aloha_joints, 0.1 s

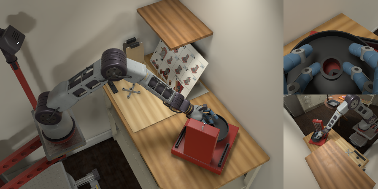R joints 23 48 94 46 -20 56, 1000 -372 127, 61 -53 -59, -65 -76 1, 58, tips 18 -37 147, 18 37 146, -18 27 150, -18 -25 150. Torso joints 391. Base. Camera 336 -1010 1421, 26 59 -77, 89 -45 -5
[0.406, 0.837, 1.636, 0.796, -0.350, 0.976, 0.46, 0.018, -0.037, 0.147, 0.018, 0.037, 0.146, -0.018, 0.027, 0.150, -0.018, -0.025, 0.150, 0.391, 0.000, 0.000, 0.000]

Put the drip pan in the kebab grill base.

[0.407, 0.834, 1.646, 0.780, -0.354, 0.991, 0.45, 0.018, -0.036, 0.147, 0.018, 0.037, 0.147, -0.018, 0.013, 0.147, -0.018, -0.011, 0.147, 0.391, 0.000, 0.000, 0.000]
